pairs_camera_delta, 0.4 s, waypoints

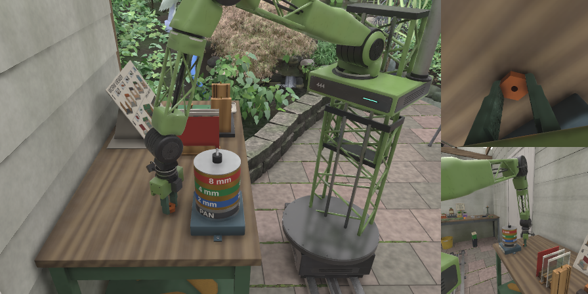R -162 202 1080, 0 87 50, 47 -44 76, 32. Base. Camera 1499, 0 -87 -50

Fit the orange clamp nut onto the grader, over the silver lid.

position x=+0 y=-22 z=-12 grip=-32 | base forward=+0 left=-1 turn_left=+0.0
